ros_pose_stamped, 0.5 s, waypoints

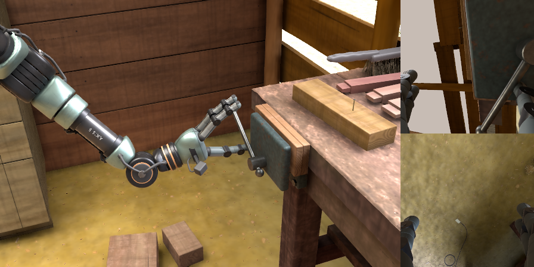R 657 -237 844, 0 0 -100, 0 100 0, 126, tips 0 -75 146, 12 74 147, -12 74 147. L 345 700 736, 64 72 27, 4 32 -95, 126, tips 0 71 147, 12 -74 147, -12 -74 147. Camera 788 -83 1257, -49 70 -51, 83 55 -4
right_pose: {position: {x: 0.6571, y: -0.2370, z: 0.8441}, orientation: {x: 0.000, y: -1.000, z: 0.001, w: 0.001}}
right_gripper: {position: 0.1261}
right_thumb: {thumb_x: 0.0000, thumb_y: -0.0749, thumb_z: 0.1456}
right_index: {index_x: 0.0115, index_y: 0.0736, index_z: 0.1467}
right_middle: {middle_x: -0.0115, middle_y: 0.0736, middle_z: 0.1467}
left_pose: {position: {x: 0.3447, y: 0.7003, z: 0.7364}, orientation: {x: -0.541, y: 0.265, z: -0.213, w: 0.769}}
left_gripper: {position: 0.1261}
left_thumb: {thumb_x: 0.0000, thumb_y: 0.0713, thumb_z: 0.1473}
left_index: {index_x: 0.0115, index_y: -0.0741, index_z: 0.1465}
left_middle: {middle_x: -0.0115, middle_y: -0.0741, middle_z: 0.1465}

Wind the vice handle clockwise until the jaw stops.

right_pose: {position: {x: 0.6566, y: -0.2375, z: 0.8441}, orientation: {x: 0.000, y: -1.000, z: 0.001, w: 0.001}}
left_pose: {position: {x: 0.3006, y: 0.6455, z: 0.7194}, orientation: {x: -0.540, y: 0.262, z: -0.215, w: 0.770}}
left_gripper: {position: 0.1242}
left_thumb: {thumb_x: 0.0000, thumb_y: 0.0697, thumb_z: 0.1476}
